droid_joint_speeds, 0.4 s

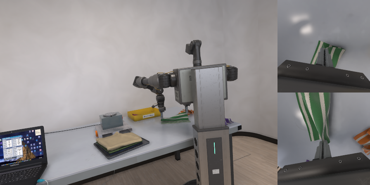R joints 96 -5 -118 98 -61 2 102, 438 7 90, 0 0 -100, 100 0 0, 2. L joints 92 38 -122 119 -62 -13 77, 418 272 60, 0 0 -100, 100 0 0, 3. Torso joints 759. Base. Camera -1228 448 545, 99 2 -12, 1 -99 -11

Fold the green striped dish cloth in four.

[-0.01, -0.02, -0.03, 0.15, 0.03, -0.09, 0.14, 1.00, -0.07, 0.01, -0.02, 0.04, 0.02, -0.09, 0.02, 0.95, 0.008, 0.000, 0.000, 0.000]
